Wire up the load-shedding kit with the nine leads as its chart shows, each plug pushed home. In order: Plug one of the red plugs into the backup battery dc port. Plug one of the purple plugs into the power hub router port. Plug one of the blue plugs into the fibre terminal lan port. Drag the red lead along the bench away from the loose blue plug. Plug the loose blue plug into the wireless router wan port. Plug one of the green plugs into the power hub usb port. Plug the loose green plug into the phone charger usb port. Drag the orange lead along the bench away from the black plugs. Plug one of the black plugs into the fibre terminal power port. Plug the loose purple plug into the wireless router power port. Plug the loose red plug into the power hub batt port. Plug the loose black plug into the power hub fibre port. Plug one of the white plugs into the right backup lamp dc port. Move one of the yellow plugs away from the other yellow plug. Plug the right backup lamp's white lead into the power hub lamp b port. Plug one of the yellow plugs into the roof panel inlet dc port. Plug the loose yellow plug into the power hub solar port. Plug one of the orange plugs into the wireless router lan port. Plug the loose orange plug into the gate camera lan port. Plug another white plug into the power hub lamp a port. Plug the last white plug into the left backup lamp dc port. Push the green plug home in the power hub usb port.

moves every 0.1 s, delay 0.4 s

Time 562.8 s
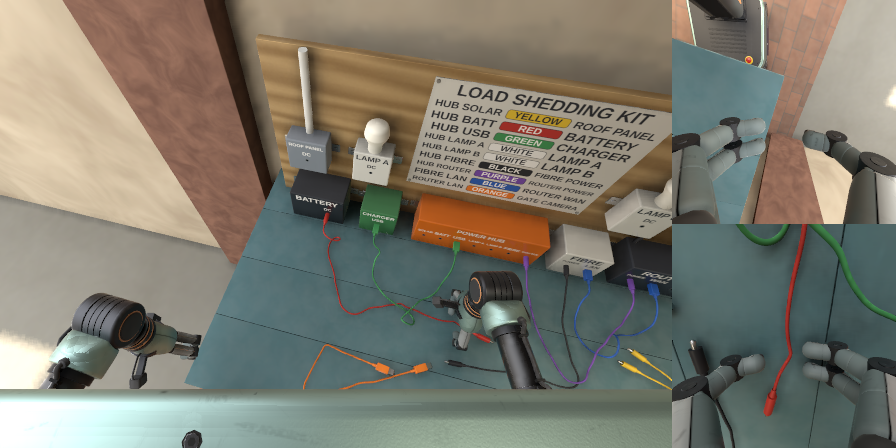C558 R574701304500600500519500598036t500473629i512526630m488526631e574627226 L416684287500600500400500500036t500527630i512474630m488474631e399611211 E500558

R500490500
hold
hold
hold
hold
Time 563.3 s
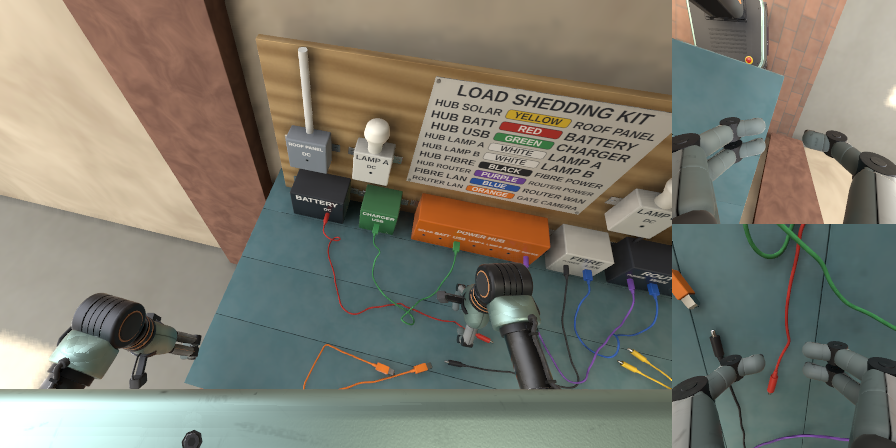C558 R574693305500600500519500598036t500473629i512526630m488526631e576627226 L416684287500600500400500500036t500527630i512474630m488474631e399611211 E500558

R508499495500504500500
R516499491500510500500
R525500486500515500500
R529500484500517500500
R526499486501515500500
R518499490501512500500
R509500494
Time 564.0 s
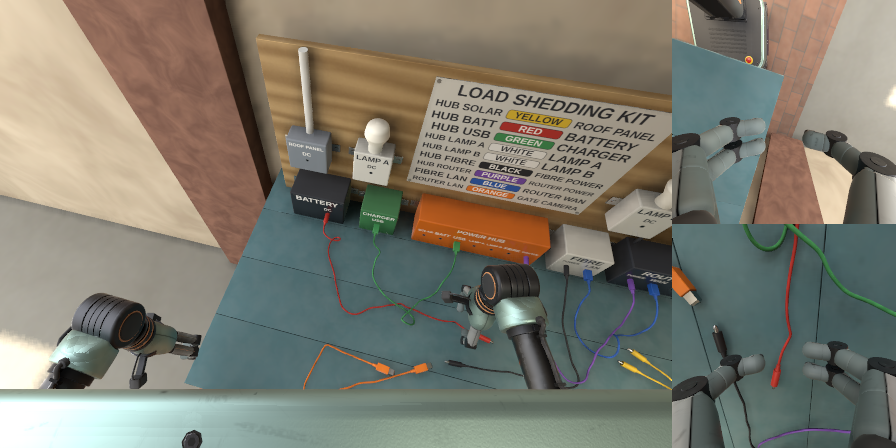C558 R578693302500600500528500596036t500473629i512526630m488526631e583625223 L416684287500600500400500500036t500527630i512474630m488474631e399610211 E500558

hold
R500499499499500500500
hold
R501499500500500500500
hold
